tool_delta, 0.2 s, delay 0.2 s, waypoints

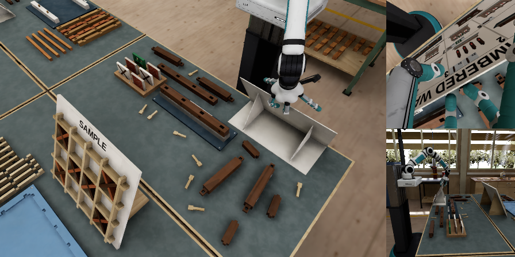R 344 745 665, 24 94 25, -64 34 -69, 40, tips 0 -28 147, 113 -37 129, 16 23 147, -16 23 147, -113 -37 129. Base. Camera 1007, -1 81 59, 100 1 0

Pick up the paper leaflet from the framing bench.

R500500503500498500493t500505500i500499500m497496500r503496500l500500500 B501500500
